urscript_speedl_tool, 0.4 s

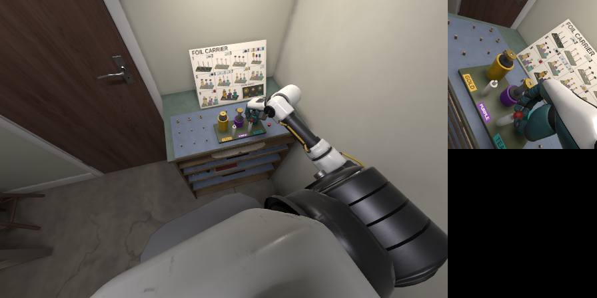R 134 555 503, 0 100 7, -71 -5 71, 8, tips 14 34 123, 24 57 125, 6 57 126, -11 43 56, -22 41 51. Base. Camera 672, 0 86 52, 100 0 0

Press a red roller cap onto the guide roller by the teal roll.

speedl(in_tool([0.001, 0.000, 0.016, 0.00, 0.00, 0.00]), a=5)
rq_move(255)
set_thumb([0.000, 0.000, 0.000])
set_index([0.000, 0.000, 0.000])
set_middle([0.000, 0.000, 0.000])
set_ring([0.000, 0.000, 0.000])
set_little([0.000, 0.000, 0.000])
set_base([0.000, 0.000, 0.000])
